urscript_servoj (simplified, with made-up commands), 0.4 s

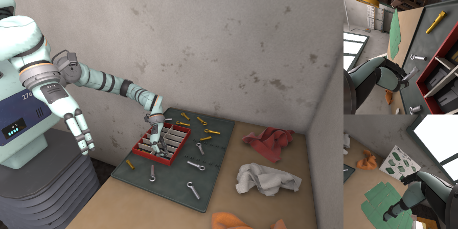R joints 140 57 -97 115 -118 109 -107, 437 -98 1183, 0 0 -100, 89 -45 0, 81, tips 13 -10 103, 18 89 104, 3 90 105. L joints 28 53 -24 112 91 -64 -46, 491 194 879, 51 -4 -86, 0 100 -5, 6, tips 13 -28 104, 20 -47 105, 6 -47 105. Torso joints 243. Camera 734 -326 1439, -30 77 -56, 94 34 -4
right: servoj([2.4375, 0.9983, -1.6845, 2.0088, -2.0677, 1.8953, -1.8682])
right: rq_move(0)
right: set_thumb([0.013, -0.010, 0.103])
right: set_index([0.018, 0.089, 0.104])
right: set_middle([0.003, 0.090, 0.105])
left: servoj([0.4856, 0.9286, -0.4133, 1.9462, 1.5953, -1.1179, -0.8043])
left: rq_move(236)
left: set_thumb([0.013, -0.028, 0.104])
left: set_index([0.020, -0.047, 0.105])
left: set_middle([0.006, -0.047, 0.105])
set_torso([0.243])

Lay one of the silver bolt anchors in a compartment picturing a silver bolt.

right: servoj([2.4357, 0.9973, -1.6857, 2.0073, -2.0690, 1.8939, -1.8682])
left: servoj([0.2239, 0.9364, -0.2495, 2.0474, 1.6431, -0.9563, -1.2309])
left: rq_move(255)
left: set_thumb([0.015, -0.046, 0.098])
left: set_index([0.018, -0.037, 0.102])
left: set_middle([0.005, -0.039, 0.101])
